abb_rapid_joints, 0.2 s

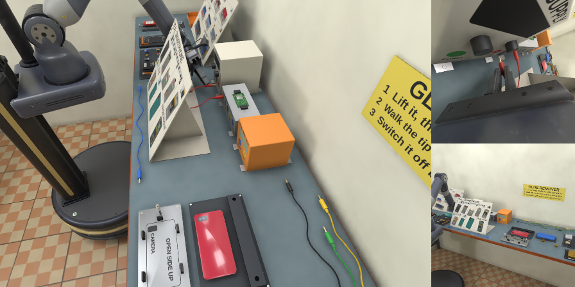R joints 5 60 92 -90 57 73, 530 -229 50, 18 -85 -49, -17 -52 84, 10. Torso joints 513. Base. Camera 189 -987 602, 30 60 -74, 89 -45 0
MoveAbsJ [5.2,60.3,92.0,-89.8,56.5,73.4], vmax, fine, tool0;
g_MoveTo 9.9;
Set_torso [513.4];
Set_base [0.0,0.0,0.0];

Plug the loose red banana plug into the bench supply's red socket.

MoveAbsJ [5.3,60.4,92.6,-91.4,56.5,74.1], vmax, fine, tool0;
g_MoveTo 0.3;
Set_base [0.0,-0.1,0.0];
